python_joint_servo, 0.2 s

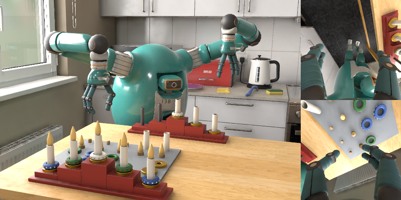R joints 92 118 -79 109 -71 90 -82, 317 -507 163, -1 0 -100, 7 -100 0, 55, tips 0 -37 145, 12 35 147, -12 35 147. L joints 111 69 -62 117 -62 101 -1, 349 155 251, 1 0 -100, 19 -98 1, 126, tips 0 75 145, 12 -74 147, -12 -74 147. Torso joints 475. Base. Camera 1485 -1167 467, -78 60 -20, 61 79 1
right.servo_j([1.612, 2.052, -1.384, 1.903, -1.234, 1.573, -1.434])
right.gripper.move(0.055)
right.move_thumb(0.000, -0.037, 0.145)
right.move_index(0.012, 0.035, 0.147)
right.move_middle(-0.012, 0.035, 0.147)
left.servo_j([1.931, 1.198, -1.086, 2.048, -1.078, 1.764, -0.013])
left.gripper.move(0.126)
left.move_thumb(0.000, 0.075, 0.145)
left.move_index(0.012, -0.074, 0.147)
left.move_middle(-0.012, -0.074, 0.147)
torso.move(0.475)
base.move(0.000, 0.000, 0.000)

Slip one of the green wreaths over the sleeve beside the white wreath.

right.servo_j([1.643, 2.074, -1.543, 1.793, -1.276, 1.491, -1.590])
right.move_thumb(0.000, -0.036, 0.146)
right.move_index(0.012, 0.036, 0.147)
left.servo_j([1.932, 1.197, -1.086, 2.048, -1.077, 1.765, -0.011])
